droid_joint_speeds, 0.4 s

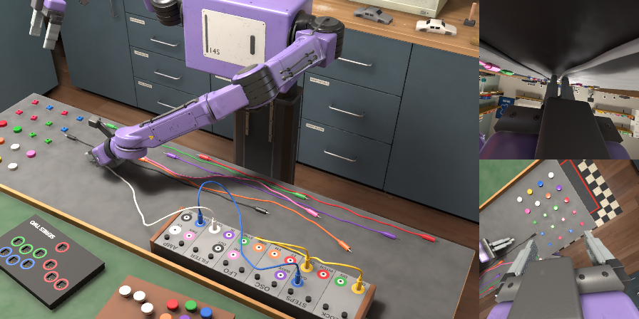R joints 66 117 138 127 66 103 -170, 353 -480 256, 39 -19 -90, -43 -90 0, 94. L joints 89 -8 59 55 5 -43 105, 489 -237 18, -15 -81 -57, 98 -18 0, 10. Torso joints 727. Base. Camera 1394 691 972, -70 -37 -62, -46 89 0

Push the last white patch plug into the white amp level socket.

[0.01, 0.01, -0.01, 0.01, 0.01, 0.00, 0.00, 0.00, 0.41, -0.06, -0.10, 0.13, -0.11, -0.18, 0.16, 1.00, 0.001, 0.000, 0.000, 0.000]
